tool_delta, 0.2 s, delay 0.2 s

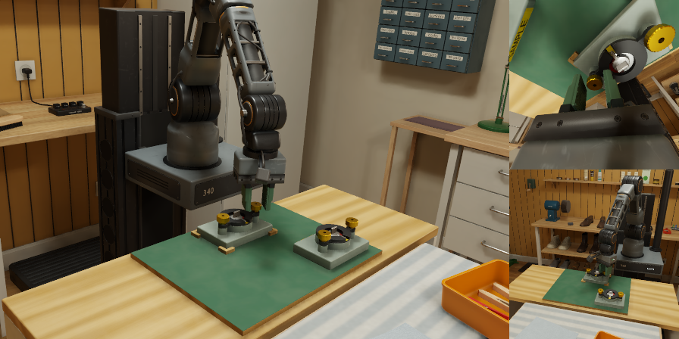R 30 409 955, -1 100 0, -97 -1 -22, 31. Base. Camera 482, 2 33 94, 100 -6 0

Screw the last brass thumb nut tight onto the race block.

R500501500500500498488 B500500500
